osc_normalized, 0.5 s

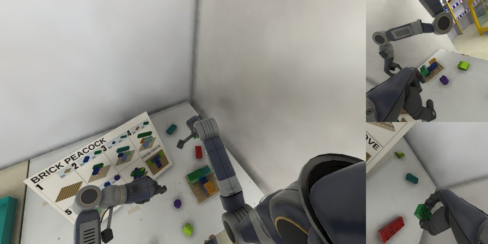R 497 -199 113, 9 -32 -94, 97 25 0, 26, tips 15 26 124, 23 67 125, 7 67 125, -10 43 56, -22 42 51. L 279 40 77, 3 -34 -94, -9 94 -34, 29, tips 16 -16 107, 16 -77 107, 6 -44 74, -10 -40 66, -21 -39 59. Base. Head -15 50. Camera 106 -21 710, 61 -17 -77, -27 -96 0

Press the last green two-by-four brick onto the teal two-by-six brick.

[-0.740, 0.010, 0.061, 0.006, 0.000, 0.019, 0.77, 0.000, 0.000, 0.000, 0.000, 0.000, 0.000, 0.000, 0.000, 0.000, 0.000, 0.000, 0.000, 0.000, 0.000, 0.000, 0.000, 0.000, 0.000, 0.000, 0.000, 0.000, 0.39, 0.000, 0.000, 0.000, 0.000, 0.000, 0.000, 0.000, 0.000, 0.000, 0.000, 0.000, 0.000, 0.000, 0.000, 0.000, 0.000, 0.000, 0.000, 0.000, 0.000]
